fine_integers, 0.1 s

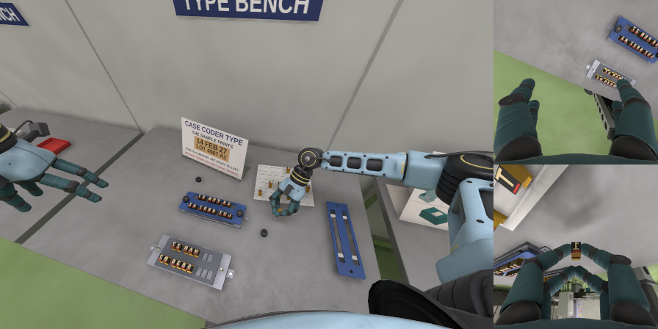R 380 -170 74, -29 44 -85, -83 -56 0, 8, tips 18 -11 130, 19 13 130, -19 4 128, -19 -6 128. L 382 340 317, 0 0 -100, 0 -100 0, 112, tips 19 66 131, 19 -66 131, -19 -66 131, -19 66 131. Base. Camera 131 -13 620, 66 -11 -74, -17 -99 0
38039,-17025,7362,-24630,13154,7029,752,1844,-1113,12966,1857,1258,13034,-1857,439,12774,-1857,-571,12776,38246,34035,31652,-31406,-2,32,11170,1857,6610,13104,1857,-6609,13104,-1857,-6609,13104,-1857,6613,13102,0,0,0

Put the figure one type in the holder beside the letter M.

38189,-16631,7539,-26513,12547,5054,0,1844,790,12049,1857,-1746,11232,-1857,-1825,11287,-1857,1635,11374,38242,34018,31656,-31409,-3,26,11170,1857,6610,13105,1857,-6609,13104,-1857,-6609,13104,-1857,6613,13102,-3,1,-1
